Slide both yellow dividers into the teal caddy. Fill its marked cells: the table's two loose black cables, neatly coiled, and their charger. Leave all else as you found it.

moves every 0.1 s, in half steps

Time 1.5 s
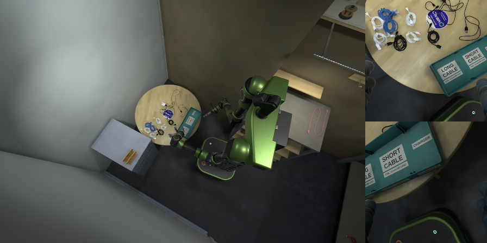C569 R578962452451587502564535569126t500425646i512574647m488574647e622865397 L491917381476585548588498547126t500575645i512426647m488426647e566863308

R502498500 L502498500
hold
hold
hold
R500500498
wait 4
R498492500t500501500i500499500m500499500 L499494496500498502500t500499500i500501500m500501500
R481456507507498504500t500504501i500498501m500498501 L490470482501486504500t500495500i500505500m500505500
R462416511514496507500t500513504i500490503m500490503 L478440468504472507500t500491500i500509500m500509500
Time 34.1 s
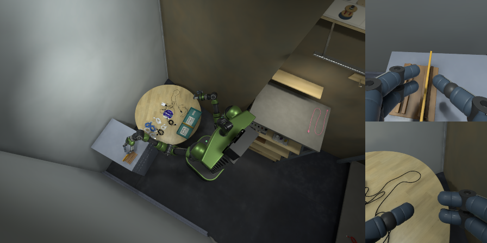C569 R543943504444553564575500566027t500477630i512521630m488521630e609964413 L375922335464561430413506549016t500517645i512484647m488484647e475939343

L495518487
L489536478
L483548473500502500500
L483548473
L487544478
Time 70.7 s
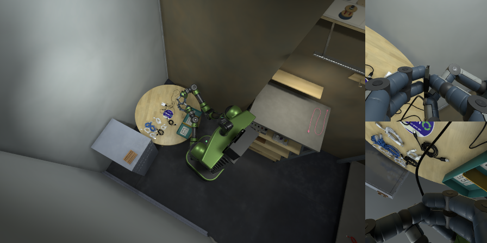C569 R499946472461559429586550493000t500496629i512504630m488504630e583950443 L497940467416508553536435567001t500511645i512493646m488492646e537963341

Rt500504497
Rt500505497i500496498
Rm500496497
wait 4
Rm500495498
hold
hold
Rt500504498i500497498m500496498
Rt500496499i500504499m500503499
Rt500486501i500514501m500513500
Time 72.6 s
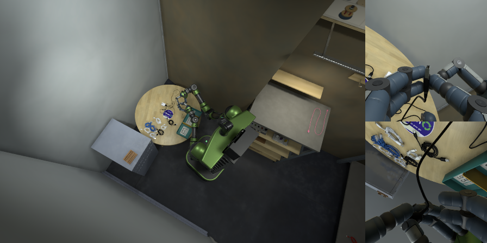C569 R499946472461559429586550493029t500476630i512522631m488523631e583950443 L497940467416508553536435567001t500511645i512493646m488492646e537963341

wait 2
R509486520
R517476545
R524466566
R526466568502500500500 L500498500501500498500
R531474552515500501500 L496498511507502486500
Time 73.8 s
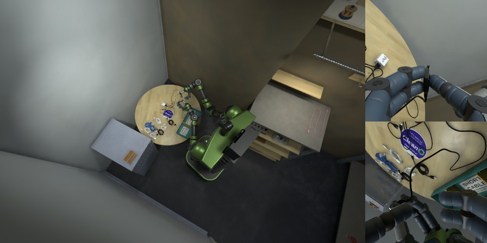C569 R510941487459574447585552508030t500476629i512523631m488523631e585946450 L496939474422522559521420557001t500511645i512493646m488492646e536961347

R538498512548498505500 L499482539523510458500
R538498512548496505500 L499480539523510458500
R538498512547496505500 L501478539521510458500
R538500512547496505500 L501474539521510458500
R540502511547498505500 L503474538523510460500
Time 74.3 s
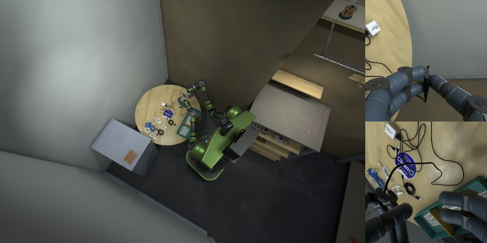C569 R517941491456586474582550527030t500476629i512523631m488523631e589950446 L496936483435534568498409542001t500511645i512493646m488492646e535959355

R540500511547498505500 L505470538523510460500
R539502509547498505500 L507468537523510460500
R537500510547498505500 L507464537523510460500
R538502512548498505500 L507462537523510460500
R538502512548498505500 L507458537523510460500
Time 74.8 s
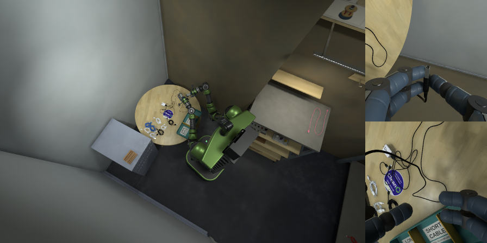C569 R525942494453588504580541544030t500476629i512523631m488523631e594955440 L498929492451538579473408528001t500511645i512493646m488492646e534955362

R538502512548496505500 L506456535523510460500
R538502512547498505500 L508454535523510460500
R538502512547498505500 L508452533525512459500
R540504511547498505500 L510448533525512459500
R540504511548498505500 L507446531525512459500
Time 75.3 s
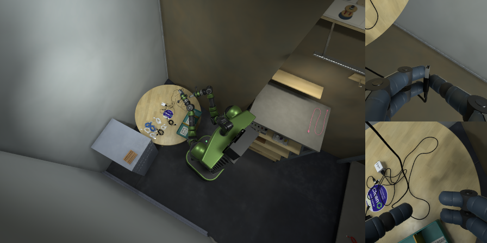C569 R533942498449581530578528556030t500476629i512523631m488523631e600960430 L500921499467536587450415517001t500511645i512493646m488492646e532951370

R540504511548498505500 L507444531524510461500
R538502512547498505500 L507440529524510461500
R538504512547498505500 L506438527524512461500
R538504512547498505500 L508434525525512459500
R535504510544498504500 L506434523525512459500
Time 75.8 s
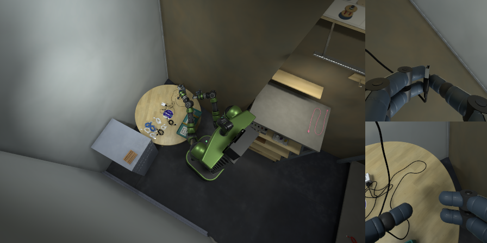C569 R541943502445562556576508565030t500476629i512523631m488523631e607964417 L502908507486526596427432507001t500511645i512493646m488492646e531946377

R526502506533498502500 L507432523524512461500
L505428521524512461500
R504500501506500501500 L505428519524512461500
L502424516525512459500
L501424514524514461500
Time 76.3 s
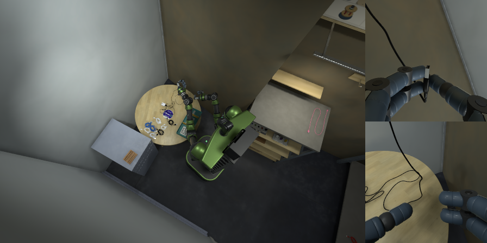C569 R545944503444553564575500566030t500476629i512523631m488523631e609964412 L503893512499511599411455504001t500511645i512493646m488492646e528941383

L501422512524514461500
L500420510524514461500
L500420508525514459500
L497416507526514461500
L497416505524514461500
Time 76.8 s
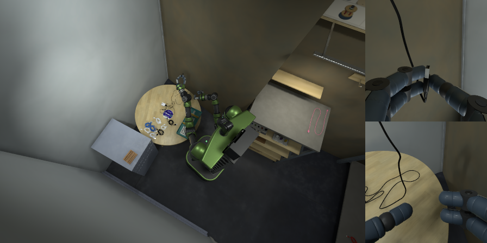C569 R545944503444553564575500566030t500476629i512523631m488523631e609964412 L504878515509494599403479508001t500511645i512493646m488492646e526935389

L497414503524514461500
L496416501523514460500
L495414497523516460500
L493418496522514462500
L495442495514510474500t500486494m500513494
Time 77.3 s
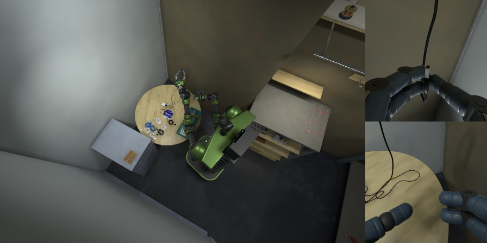C569 R545944503444553564575500566030t500476629i512523631m488523631e609964412 L503858515515471595402508518001t500511645i512493646m488492646e523928394

L497468497
hold
hold
L499498496t500485493m500512495
hold
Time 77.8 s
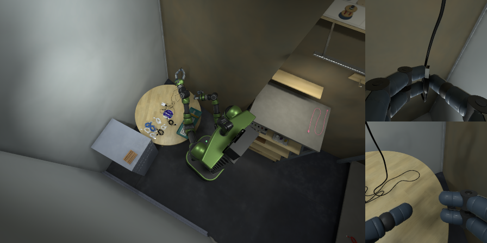C569 R545944503444553564575500566030t500476629i512523631m488523631e609964412 L502855515515468593403513520001t500511645i512493646m488492646e523927395

hold
hold
L497470495507506488500
L494442493514512474500
L489418490520516464500
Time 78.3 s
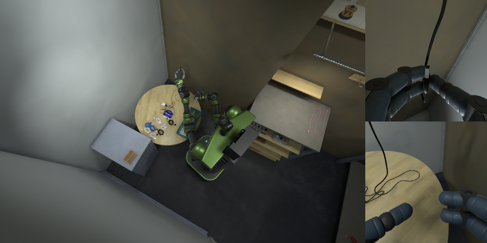C569 R545944503444553564575500566030t500476629i512523631m488523631e609964412 L502851515516464592404517523001t500511644i512493646m488492646e522925396

L489414488522516462500
L487412487521516460500
L486412485521518460500
L484412483521518460500
L483414481522518462500
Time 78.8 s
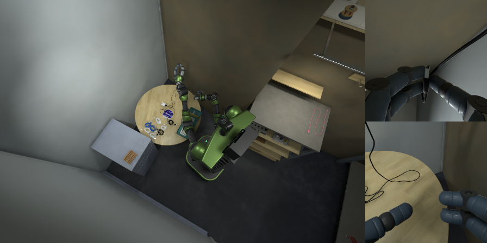C569 R545944503444553564575500566030t500476629i512523631m488523631e609964412 L499832513513446583416539539001t500511644i512493646m488492646e519918401

L483416479520518462500
L483416479519520460500
L482416477519520460500
L482416476519520460500
L481416474519520460500
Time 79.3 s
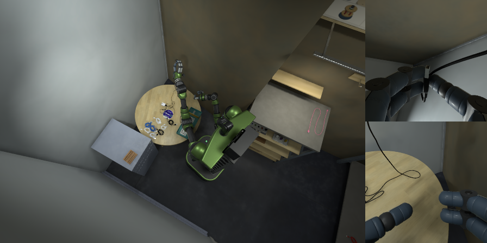C569 R545944503444553564575500566030t500476629i512523631m488523631e609964412 L495815509507431573436553556001t500511644i512493646m488492646e516909404

L481418474517522461500
L481420474518522463500
L481422472518524463500
L483424471516524463500
L482422469516524461500
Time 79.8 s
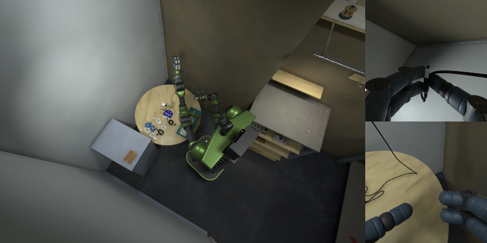C569 R545944503444553564575500566030t500476629i512523631m488523631e609964412 L491798504497422563463559572001t500511644i512493646m488492646e513901407

L482422469514524462500
L482424469514526462500
L482426469514526462500
L484428469514526462500
L486428468514526464500
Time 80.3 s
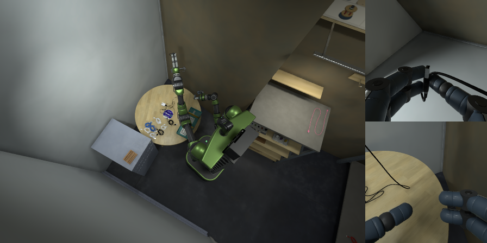C569 R545944503444553564575500566030t500476629i512523631m488523631e609964412 L487784499486419557491558581001t500511644i512493646m488492646e510891409

L488428468512528464500
L490430467512530464500
L490430467510530463500
L494432466510530465500
L496432466508530465500
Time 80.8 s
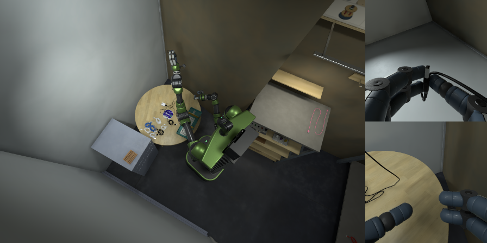C569 R545944503444553564575500566030t500476629i512523631m488523631e609964412 L485768492475420554526548584001t500511644i512493646m488492646e507881409

L498434466506532466500
L500434463506534466500
L501436463506534466500
L504436464505534468500
L510436463503534469500
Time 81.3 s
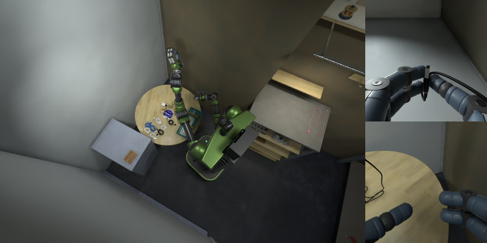C569 R545944503444553564575500566030t500476629i512523631m488523631e609964412 L484755485468424557555534576001t500511644i512493646m488492646e504871409

L512436462503536469500
L515438459501536469500
L517440461501538469500
L523440458499538471500
L527442457497538472500
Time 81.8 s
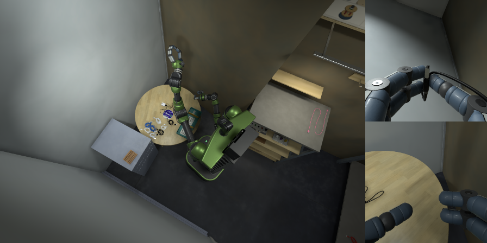C569 R545944503444553564575500566030t500476629i512523631m488523631e609964412 L487743478468431565580518558001t500511644i512493646m488492646e501860407

L532442453496538474500
L534444453496540474500
L538444450494540475500
L540448452494540477500
L530464462494528485500
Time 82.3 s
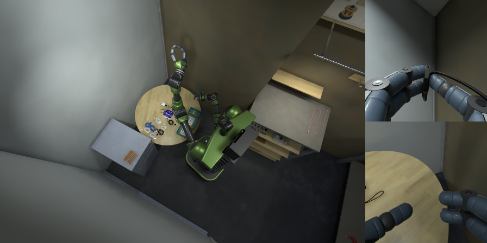C569 R545944503444553564575500566030t500476629i512523631m488523631e609964412 L494732471475439575593505535001t500511644i512493646m488492646e499848404

hold
L504494491
hold
hold
hold
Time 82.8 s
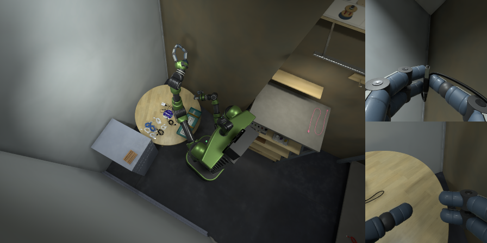C569 R545944503444553564575500566030t500476629i512523631m488523631e609964412 L497729468479442578597501526001t500511644i512493646m488492646e499846403

hold
hold
L501498494
hold
hold
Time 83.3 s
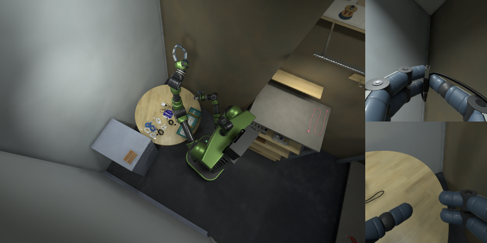C569 R545944503444553564575500566030t500476629i512523631m488523631e609964412 L497729467479441578596501526001t500511644i512493646m488492646e499846403

hold
hold
hold
hold
hold
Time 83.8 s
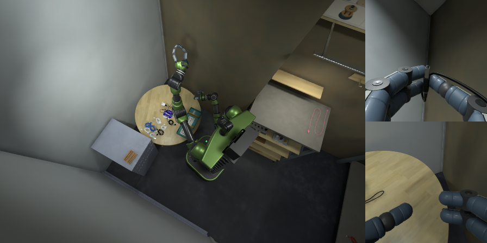C569 R545944503444553564575500566030t500476629i512523631m488523631e609964412 L497729467479441578596501526001t500511644i512493646m488492646e499846403

hold
hold
hold
hold
hold
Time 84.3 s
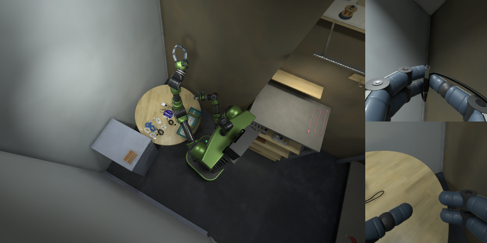C569 R545944503444553564575500566030t500476629i512523631m488523631e609964412 L497729467479441578596501526001t500511644i512493646m488492646e499846403

hold
hold
hold
hold
hold
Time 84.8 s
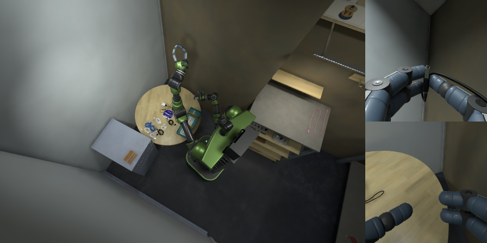C569 R545944503444553564575500566030t500476629i512523631m488523631e609964412 L497729467479441578596501526001t500511644i512493646m488492646e499846403

hold
hold
hold
hold
hold
